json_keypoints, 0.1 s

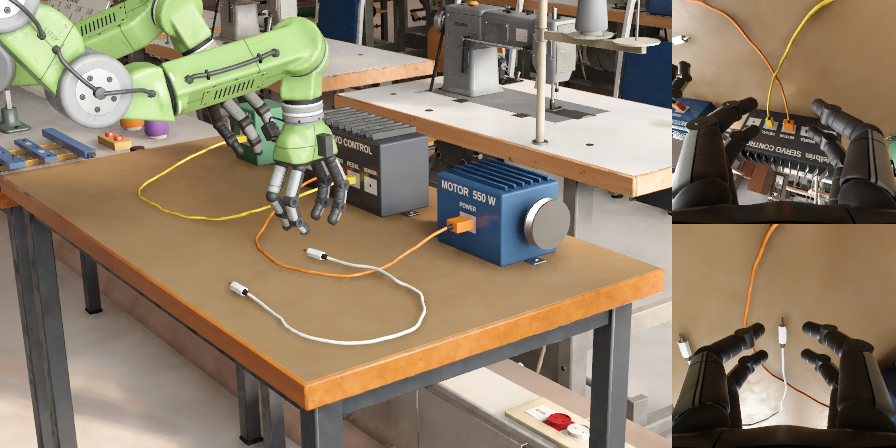R 437 -163 60, 2 0 -100, 93 36 2, 41, tips 18 -28 146, 18 28 146, -18 29 147, -18 -28 147. L 435 65 128, 44 -16 -88, -9 97 -22, 59, tips 19 38 146, 18 -37 147, -18 -38 147, -18 38 147. Base. Camera -134 -1638 573, 36 88 -31, 92 -39 -3
{"right": {"points": [434.4, -162.6, 179.7, 408.8, -173.6, 59.1, 465.6, -151.8, 60.4], "thumb": [18.4, -28.4, 146.2], "index": [18.4, 28.4, 146.4], "middle": [-18.4, 28.6, 146.9], "ring": [-18.4, -28.2, 146.6]}, "left": {"points": [382.1, 84.0, 234.5, 431.1, 103.0, 119.6, 438.4, 26.3, 137.2], "thumb": [18.7, 37.6, 146.3], "index": [18.4, -37.5, 146.7], "middle": [-18.4, -37.7, 146.7], "ring": [-18.4, 37.9, 146.8]}, "base": [0.0, 0.0, 0.000]}

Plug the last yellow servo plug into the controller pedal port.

{"right": {"points": [433.8, -161.0, 169.1, 405.7, -171.4, 49.0, 463.0, -150.5, 49.3], "thumb": [18.4, -28.5, 146.2], "index": [18.4, 28.0, 146.3], "middle": [-18.4, 28.7, 146.9], "ring": [-18.4, -28.3, 146.5]}, "left": {"points": [381.7, 83.8, 234.6, 430.7, 103.1, 119.7, 438.1, 25.9, 137.4], "thumb": [18.7, 37.4, 146.3], "index": [18.4, -36.9, 146.6], "middle": [-18.4, -37.3, 146.6], "ring": [-18.4, 38.3, 146.9]}, "base": [0.2, 0.0, 0.000]}
